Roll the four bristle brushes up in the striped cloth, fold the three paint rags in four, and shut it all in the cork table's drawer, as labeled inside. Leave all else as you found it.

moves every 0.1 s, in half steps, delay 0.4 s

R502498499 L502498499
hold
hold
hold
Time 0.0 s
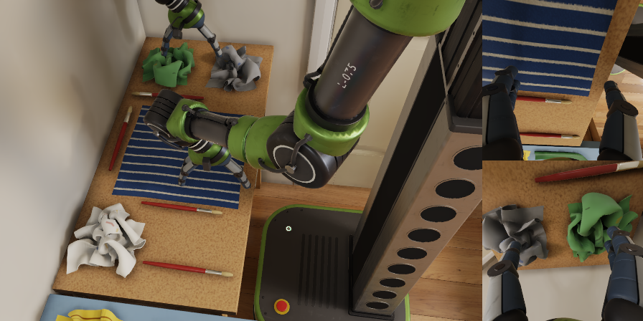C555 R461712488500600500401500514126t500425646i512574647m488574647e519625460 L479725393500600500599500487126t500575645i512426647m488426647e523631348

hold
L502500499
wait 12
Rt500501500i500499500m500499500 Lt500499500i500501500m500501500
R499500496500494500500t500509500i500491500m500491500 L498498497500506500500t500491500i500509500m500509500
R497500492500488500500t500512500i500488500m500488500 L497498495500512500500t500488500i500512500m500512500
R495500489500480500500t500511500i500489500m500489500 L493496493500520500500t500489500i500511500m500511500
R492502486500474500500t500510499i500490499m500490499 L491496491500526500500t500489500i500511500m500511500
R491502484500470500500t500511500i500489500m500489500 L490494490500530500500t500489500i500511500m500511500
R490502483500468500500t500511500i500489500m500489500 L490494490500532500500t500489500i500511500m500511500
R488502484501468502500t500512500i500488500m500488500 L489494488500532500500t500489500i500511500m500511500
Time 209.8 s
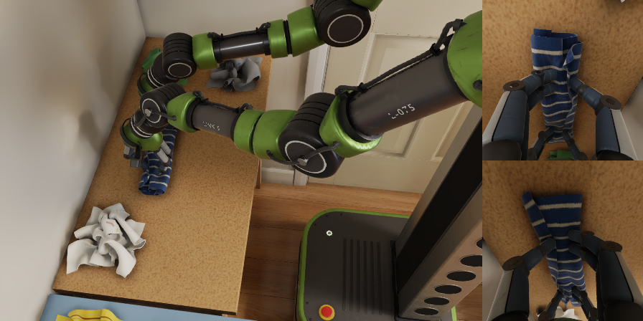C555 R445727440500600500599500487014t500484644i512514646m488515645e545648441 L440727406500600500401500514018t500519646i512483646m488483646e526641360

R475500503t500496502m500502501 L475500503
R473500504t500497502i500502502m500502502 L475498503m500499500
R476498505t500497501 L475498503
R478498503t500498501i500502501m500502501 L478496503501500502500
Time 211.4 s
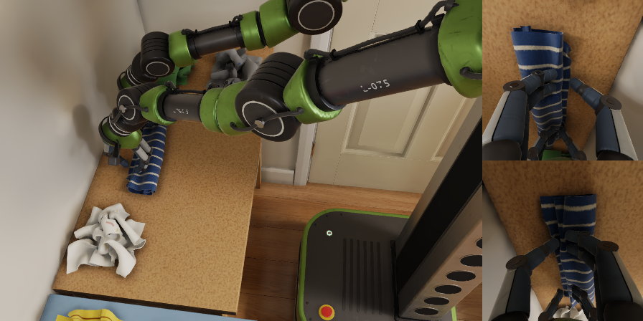C555 R434727441500600500599500487009t500486645i512512646m488513646e532640441 L429727407500600500401500514018t500518646i512483646m488483647e512628367

R528462495t500497500i500505501m500504501 L528462495
R541472493 L541472493i500501500
R549482493 L550482491
R553488492m500502500 L555488491
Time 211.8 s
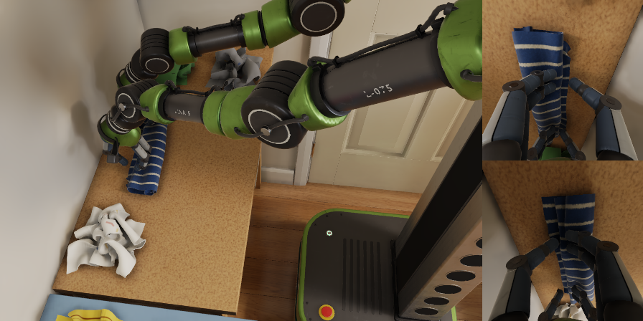C555 R434724442500600500599500487011t500485646i512512646m488513646e534641441 L429724407500600500401500514019t500518646i512482646m488483647e514631366

R553492492 L556492492
R553496492 L555496491
R546510492 L546510492
R537524493 L537524493
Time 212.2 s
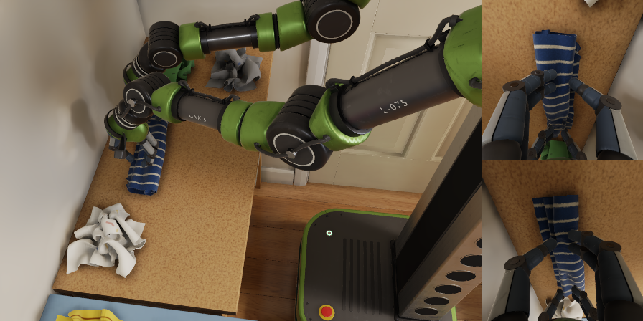C555 R440720441500600500599500487017t500482646i512517647m488516647e541646441 L435720406499600500401499514018t500518646i512483646m488483647e523639361

R524532495 L524532495
R515530497 L513530498
R507520500 L507520500
hold
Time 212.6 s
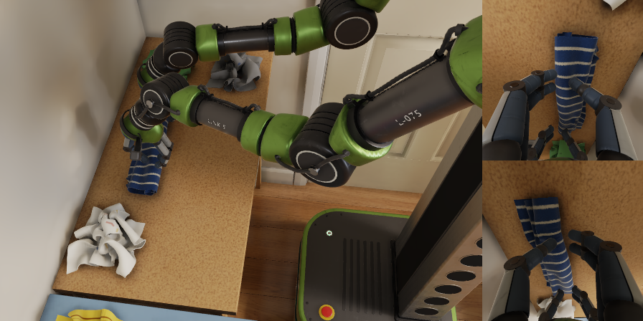C555 R448720440500600500599500487018t500482646i512517647m488517647e550650441 L443720405499600500401499514018t500518646i512483646m488483647e532645357

hold
hold
hold
R499498498
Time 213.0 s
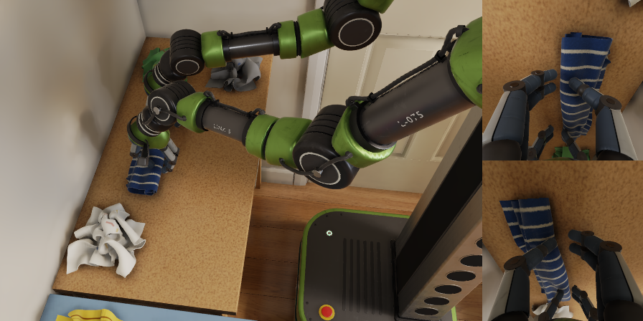C555 R450725439500600500599500487018t500482646i512517647m488517647e552651441 L445725405500600500401500514018t500518646i512483646m488483647e533646357

R494500499 L496500498
R490500500 L490500500
R486500500 L484500502
R482500503 L481498504
R481502504 L480500502
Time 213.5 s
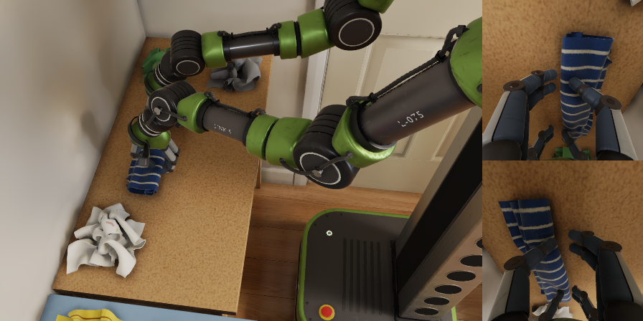C555 R450725439500600500599500487018t500482646i512517647m488517647e552651441 L446725405500600500401500514018t500518646i512483646m488483647e533646357

R480502502 L480502502500498500500
R478502503 L480502502
R478502503501500502500 L480502502
R480502502 L478502501
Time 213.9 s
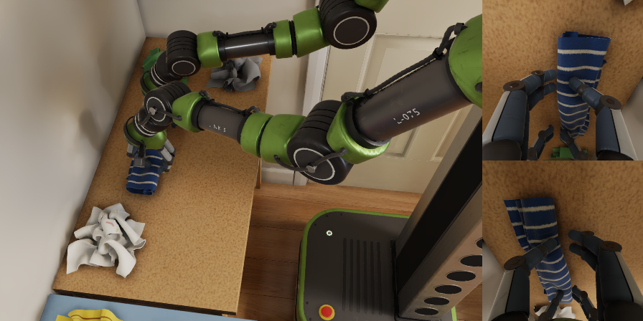C555 R447726440500600500599500487018t500482646i512517647m488517647e549649441 L442725405500600500401500514018t500518646i512483646m488483647e530644358

R480502502 L478502501
R480502502t500499500 L478502501
R478502503 L480502502
R478500503 L478502503
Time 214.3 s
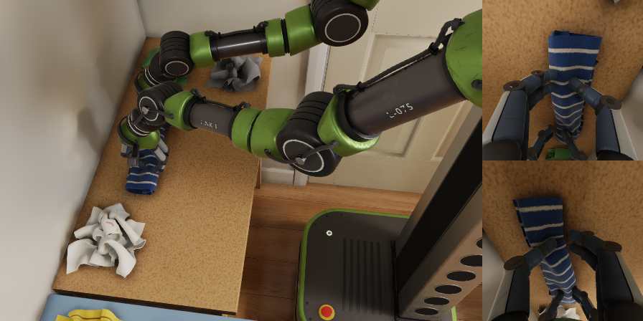C555 R444726440500600500599500487018t500482645i512517647m488517647e545648441 L439726406500600500401500513018t500518646i512483646m488483647e527642360

R478498503 L480502502
R478498503 L480500502
R480500502 L480500502
R478500503 L480500502
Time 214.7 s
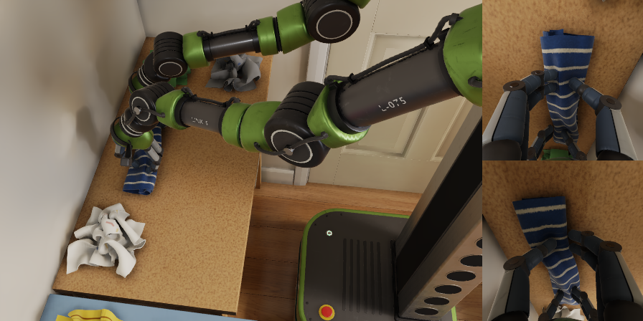C555 R440727441500600500599500487018t500482645i512517647m488517647e541646441 L435727406500600500401500513018t500518646i512483646m488483647e522638362

R480502502 L480498502
R478500503 L480498502
R481500501 L484498502
R484498502
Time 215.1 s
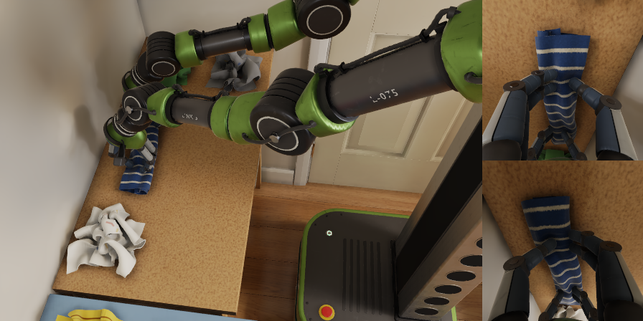C555 R436727441500600500599500487018t500482645i512517647m488517647e536643441 L431727407500600500401500513018t500518646i512483646m488483646e517634365

R490500500m500499500
R496500501
Rm500499500
Lm500499501
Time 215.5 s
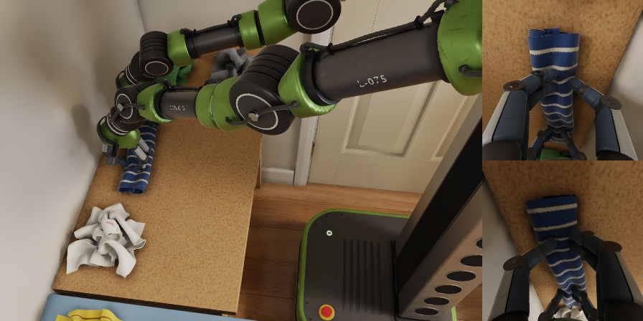C555 R432727442500600500599500487019t500482645i512517647m488518647e531640441 L428727408500600500401500513018t500518646i512483646m488483646e509625368

Li500499500
hold
R503498500t500495501i500504500m500503501 L502496496t500504500i500496500m500495501e481474508
R504488499t500485500i500513500m500514500 L500488497t500512499i500488500m500485500e507510495
R504474499t500474500i500520500m500525500 L502476496t500520499i500480500m500473499
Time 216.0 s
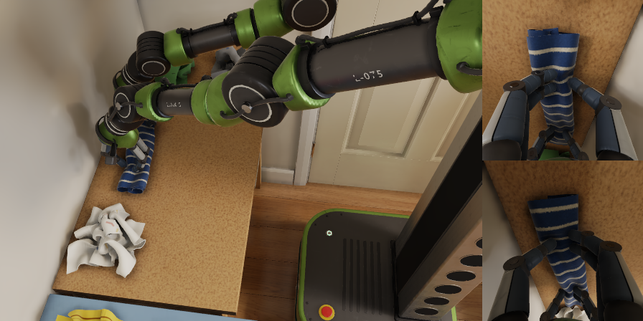C555 R431727442500600500599500487018t500482645i512517647m488517646e529638441 L427727408500600500401500513018t500518646i512483646m488483647e507622369

R517460503t500475499m500524499 L509464491t500517500m500472498
R537448511t500489499m500511499 L519448482m500487499
R561446521t500500499m500502500 L530442466m500499500
R578452528t500505500m500497500 L538446453m500505501
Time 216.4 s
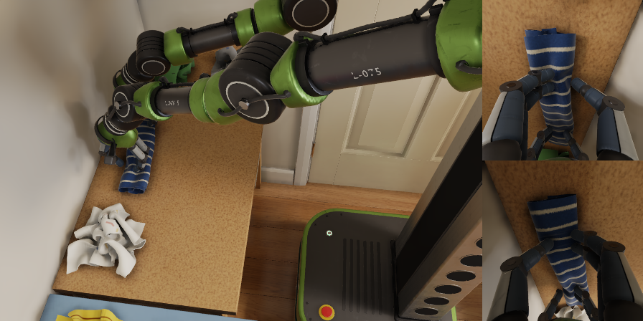C555 R431726442500600500599500487033t500474646i512524647m488524647e530638441 L427726408500600500401500513032t500525646i512477647m488476647e506621370

R590460534i500501500 L543454443
R594464536500502500500 L545462439
R582472530 L545466436
R554482518 L546466433
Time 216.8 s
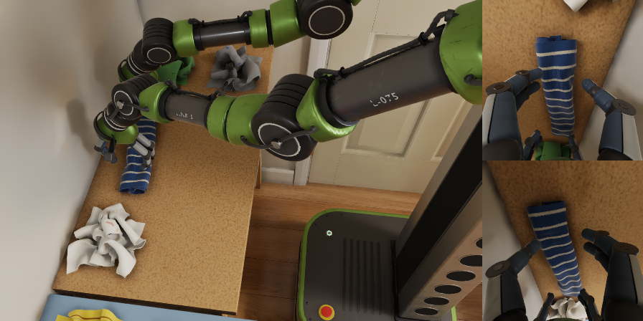C555 R437719444500600500599501487063t500458645i512537647m488540646e538644442 L429719404500600500401500513061t500539646i512463646m488459646e518635363

L540470442
L527480462
hold
hold
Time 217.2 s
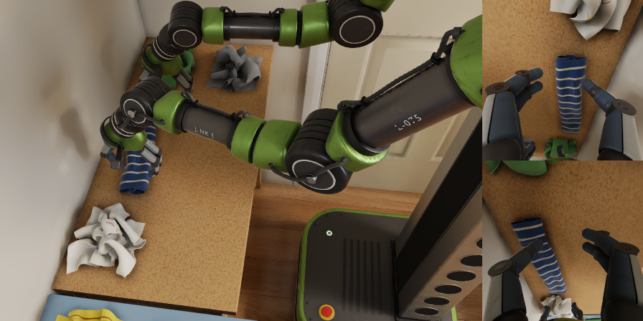C555 R451713449499600500599501486060t500461645i512537647m488538646e554652443 L436713395500600500401500513060t500539646i512462646m488461647e530645354

hold
hold
hold
hold
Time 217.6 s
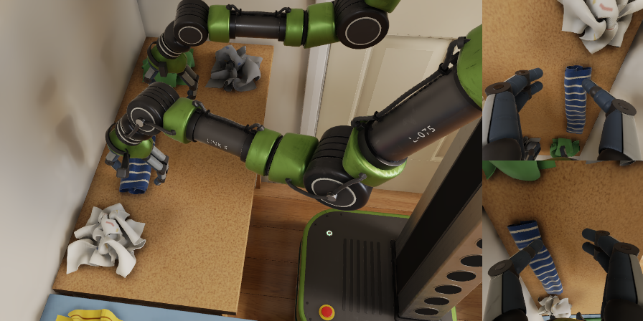C555 R453713450500600500599501486060t500461645i512537647m488538646e557652444 L440710389500600500401500513060t500539646i512462646m488462647e536649349

hold
R503496498
hold
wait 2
R506496498500508500500 L505498494500494500500
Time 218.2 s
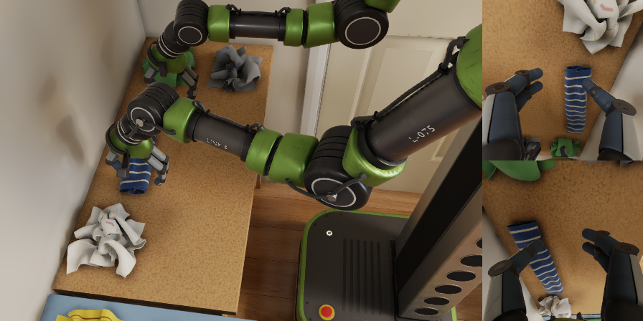C555 R453713450500600500599500486060t500461645i512537647m488538646e557652444 L441710389500600500401500513060t500539646i512462646m488462647e536649349

R512494496500516500500 L507496490500484500500
R521490495500528500500 L512494482500472500500
R527488493500538500500 L515490477500462500500
R531486492500544500500 L519488472498458501500
R533484491500546500500 L521488471498454501500
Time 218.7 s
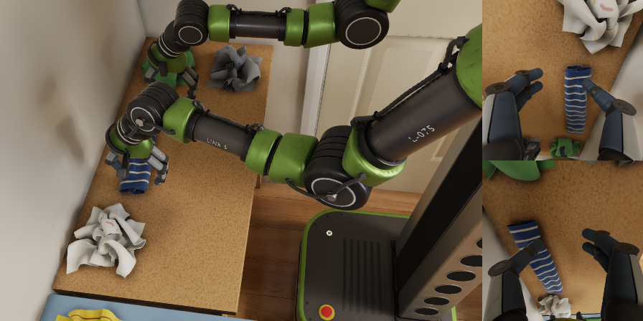C555 R453713450500600500599500484060t500461645i512537647m488538646e558653443 L441710388500600500401500512060t500539646i512462646m488462647e537649349

R533484491500546500500 L520490469498454501500
R534484493500546500500 L518490470500454500500
R534484493502546499500 L518490470500454500500
R534484493502546499500 L518488470500454500500
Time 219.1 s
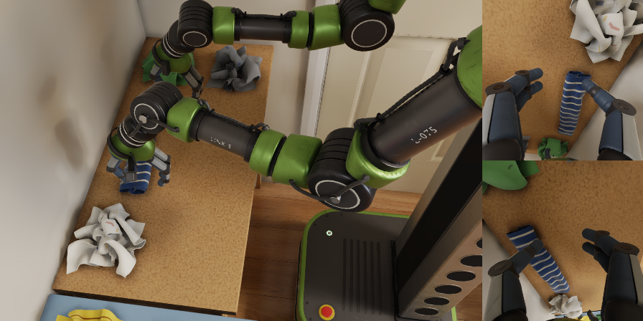C555 R457711449500600500594500467060t500461645i512537647m488538646e560653442 L443709385500600500400500495060t500539646i512462646m488462647e538650348

R537484493502546499500 L519490472500454500500
R539484492500546500500 L519490472500454500500
R541486496500546500500 L518492470500454500500
R540486498500546500500 L520492469499454498500
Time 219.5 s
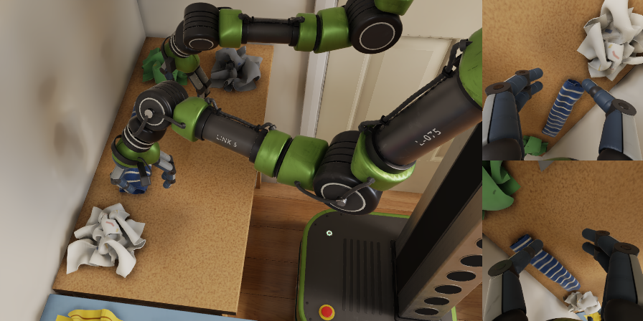C555 R463708448500600500581500441060t500461645i512537647m488538646e564654441 L446707380500600500406500466060t500539646i512462646m488462647e541651348

R543486502500546500500 L519494467499454498500
R545486505500546500500 L520494466499454498500
R549488510499546498500 L521494463498452501500
R554490514499546498500 L521496463498452501500
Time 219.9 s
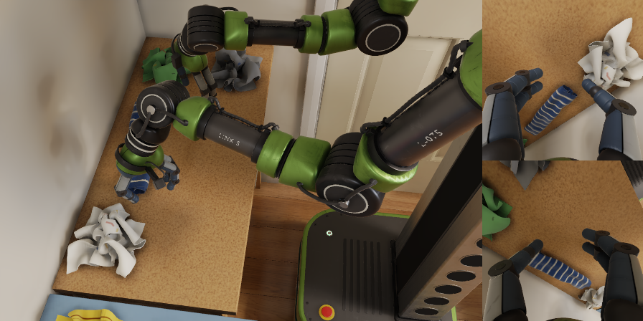C555 R468706447500600500566500425060t500461645i512537647m488538646e566655441 L448706376500600500416500446060t500539646i512462646m488462647e541651347

R556490517500546500500 L521496463500454500500
R560490519502546499500 L521498463500454500500
R563492519502546499500 L521498463500454500500
R563490519502546499500 L519498462499454498500
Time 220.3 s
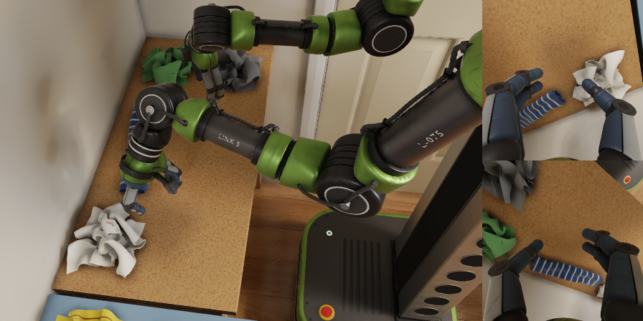C555 R475704447500600500544500410060t500461645i512537647m488538646e569655441 L451705370500600500433500426060t500539646i512462646m488462647e541651347

R564492521499546498500 L519498462499454498500
R561490521500546500500 L519498462499454498500
R553492516500540500500 L517498468500460500500
R542494512502530499500 L514498475500470500500
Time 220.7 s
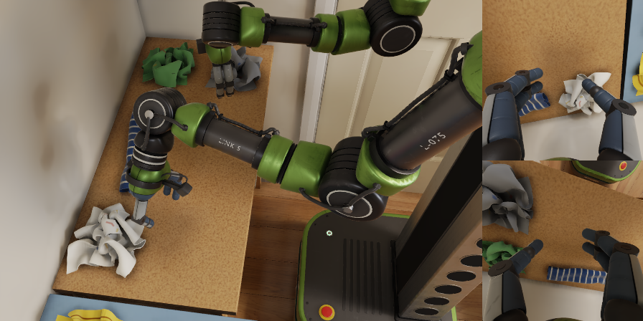C555 R484703450500600500520500402060t500461645i512537647m488538646e573656441 L454705364500600500454500411060t500539646i512462646m488462647e542652345

R527494508499518498500 L508498484500482500500
R515498504499510498500 L506500491
hold
hold
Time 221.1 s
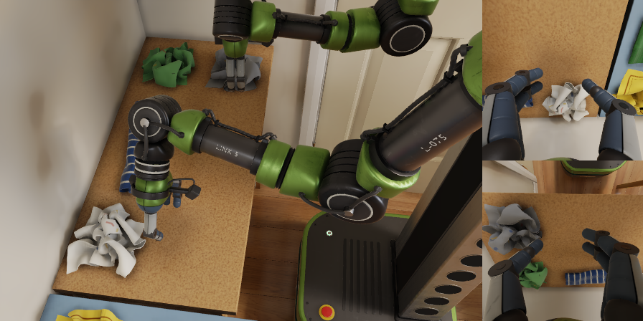C555 R493702454500600500494500400060t500461645i512537647m488538646e578657442 L457705359500600500478500402060t500539646i512462646m488462647e541652344

hold
hold
hold
R497498485500492500500
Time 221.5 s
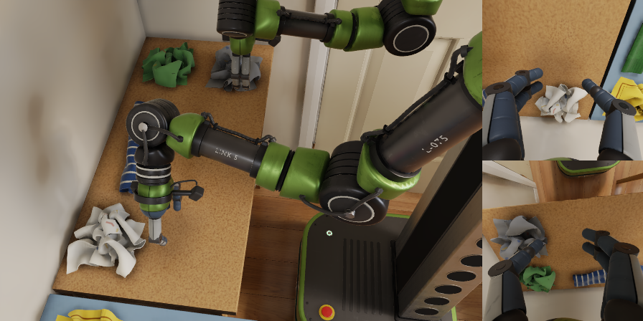C555 R497701455500600500486500401060t500461645i512537647m488538646e580657442 L458705357500600500486500401060t500539646i512462646m488462647e541652344

R490500468500486500500
R481500445500476500500
R475500427500468500500
R472500415500462500500
R470502409500458500500
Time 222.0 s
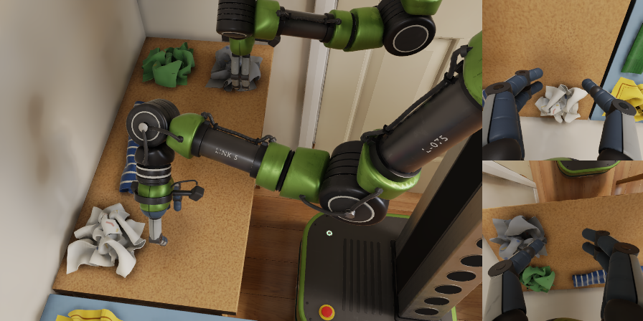C555 R496701454500600500488500401060t500461645i512537647m488538646e580657442 L458705357500600500486500401060t500539646i512462646m488462647e541652344

R467502408500458500500
R470502409500458500500
R470500409498460501500
R470500409498458501500
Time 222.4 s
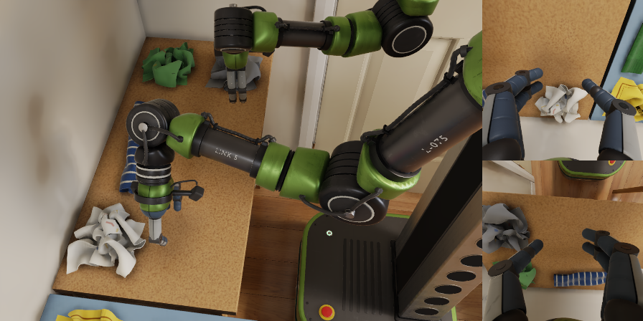C555 R492702442501600500505500400060t500461645i512537647m488538646e577657441 L458705357500600500486500401060t500539646i512462646m488462647e541652344

R469502407498458501500
R468502410498460501500
R475500422498466501500
R479500439498472501500
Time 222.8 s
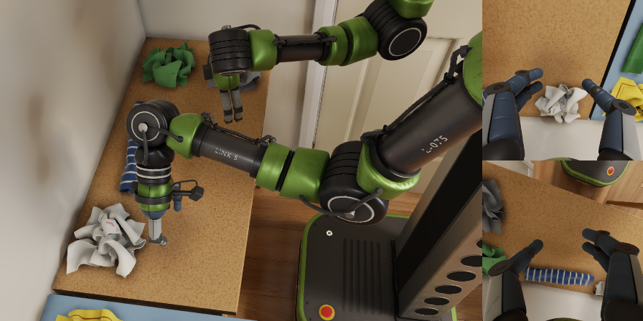C555 R487702428501600501528500404060t500461645i512537647m488538646e573656438 L458705357500600500486500401060t500539646i512462646m488462647e541652344

R489500464
R495498482
hold
hold
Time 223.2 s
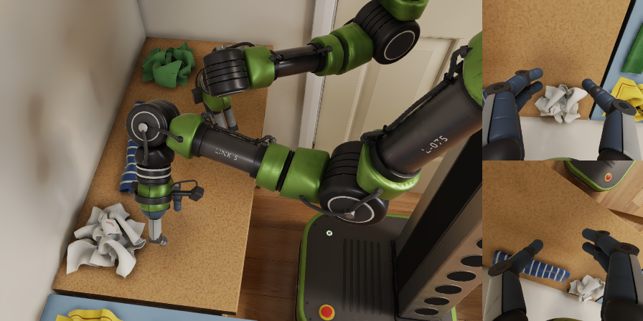C555 R482702414501600500548500412060t500461645i512537647m488538646e568655435 L458705356500600500486500401060t500539646i512462646m488462647e541652344

hold
hold
R503500500
hold
R502502503
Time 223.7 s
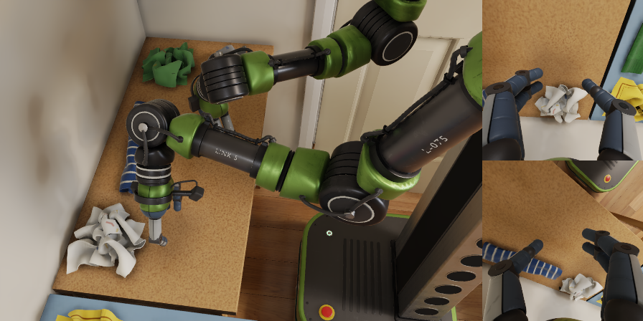C555 R480703410500600500553500415060t500461645i512537647m488538646e567655433 L458705356500600500486500401060t500539646i512462646m488462647e541652344

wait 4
B504502500
B514508500
B527516500
B537521500
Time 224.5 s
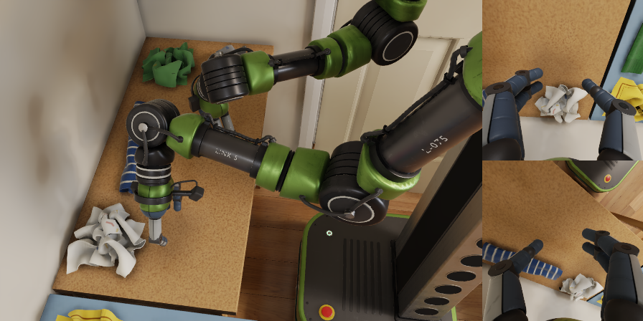C555 R480703411500600500553500415060t500461645i512537647m488538646e567655433 L458705356500600500486500401060t500539646i512462646m488462647e541652344

B541523500
R494502495 B538522500
B528516500
B513508500
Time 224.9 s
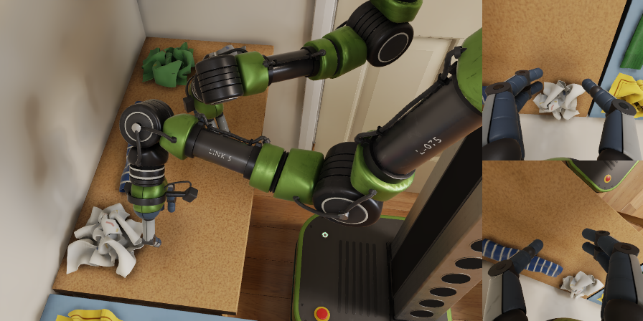C555 R476702409500600500553500415060t500461645i512537647m488538646e561655431 L453704355500600500486500401060t500539646i512462646m488462647e535652341

L516488506
hold
hold
hold
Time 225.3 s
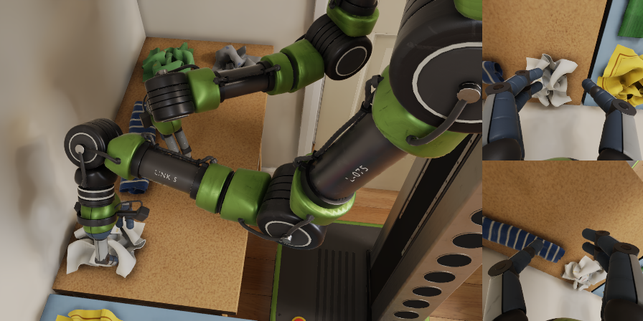C555 R456704401501600500553500415060t500461645i512537647m488538646e544655424 L433706347501600500486501401060t500539646i512462646m488462647e518652335

hold
hold
hold
hold
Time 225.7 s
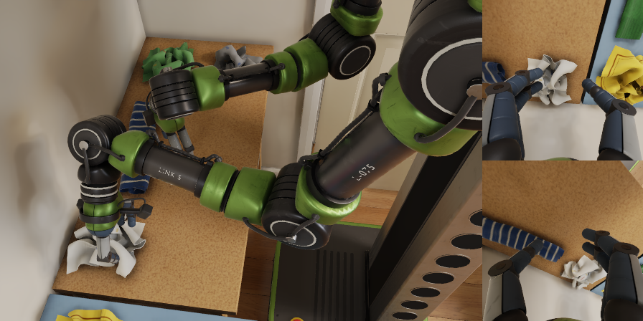C555 R459702401500600500553500415060t500461645i512537647m488538646e544655424 L436704347500600500486500401060t500539646i512462646m488462647e519652334

hold
hold
hold
hold
